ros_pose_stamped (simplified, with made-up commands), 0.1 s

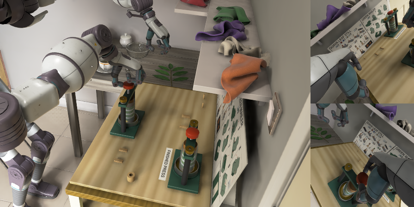R 625 28 215, -1 1 -100, 89 45 0, 23, tips 23 28 135, 26 88 135, 8 56 87. L 671 345 231, 1 -1 -100, -95 32 -1, 21, tips 25 -29 133, 25 -87 135, 9 -55 92. Base. Camera 936 -907 841, -16 80 -58, 97 24 6
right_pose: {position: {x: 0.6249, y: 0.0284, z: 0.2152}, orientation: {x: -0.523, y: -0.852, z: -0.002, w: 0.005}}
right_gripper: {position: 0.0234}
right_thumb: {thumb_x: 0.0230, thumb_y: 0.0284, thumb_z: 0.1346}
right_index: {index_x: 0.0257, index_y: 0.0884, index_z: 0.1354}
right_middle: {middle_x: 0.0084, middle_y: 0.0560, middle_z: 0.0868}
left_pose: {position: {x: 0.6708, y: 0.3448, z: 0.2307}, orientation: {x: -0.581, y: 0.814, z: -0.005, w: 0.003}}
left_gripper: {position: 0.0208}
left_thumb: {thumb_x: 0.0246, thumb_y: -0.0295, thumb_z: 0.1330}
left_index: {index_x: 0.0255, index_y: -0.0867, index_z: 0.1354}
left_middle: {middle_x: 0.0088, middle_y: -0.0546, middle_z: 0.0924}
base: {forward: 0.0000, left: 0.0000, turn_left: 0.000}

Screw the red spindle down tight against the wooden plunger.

right_pose: {position: {x: 0.6247, y: 0.0300, z: 0.2156}, orientation: {x: -0.523, y: -0.852, z: 0.000, w: 0.005}}
right_gripper: {position: 0.0276}
right_thumb: {thumb_x: 0.0243, thumb_y: 0.0253, thumb_z: 0.1336}
right_index: {index_x: 0.0253, index_y: 0.0920, index_z: 0.1354}
right_middle: {middle_x: 0.0084, middle_y: 0.0560, middle_z: 0.0865}
left_pose: {position: {x: 0.6707, y: 0.3452, z: 0.2308}, orientation: {x: -0.581, y: 0.814, z: -0.006, w: 0.003}}
left_thumb: {thumb_x: 0.0247, thumb_y: -0.0292, thumb_z: 0.1329}
left_index: {index_x: 0.0262, index_y: -0.0872, index_z: 0.1354}
left_middle: {middle_x: 0.0088, middle_y: -0.0546, middle_z: 0.0925}
base: {forward: 0.0000, left: 0.0001, turn_left: 0.000}
